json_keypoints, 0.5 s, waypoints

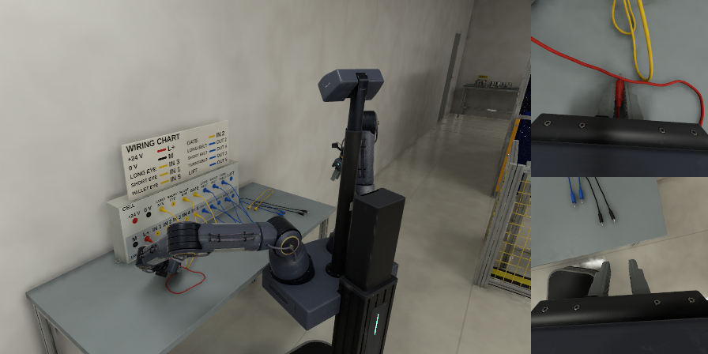R 406 -407 255, 37 7 -93, 20 -98 0, 26. L 430 452 16, 39 -59 -71, -83 -56 0, 12. Base. Camera -727 824 890, 76 -53 -37, -57 -82 2
{"right": {"points": [361.2, -415.6, 365.8, 400.9, -384.0, 254.6, 410.2, -429.2, 254.7]}, "left": {"points": [383.1, 522.5, 100.9, 417.0, 443.1, 16.0, 443.3, 460.9, 15.9]}, "base": [0.0, 0.0, 0.000]}

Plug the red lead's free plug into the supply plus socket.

{"right": {"points": [361.1, -415.5, 365.8, 401.0, -383.9, 254.7, 410.3, -429.1, 254.7]}, "left": {"points": [369.0, 542.6, 125.6, 399.6, 479.5, 27.7, 416.3, 490.9, 27.7]}, "base": [-0.1, 0.0, 0.000]}
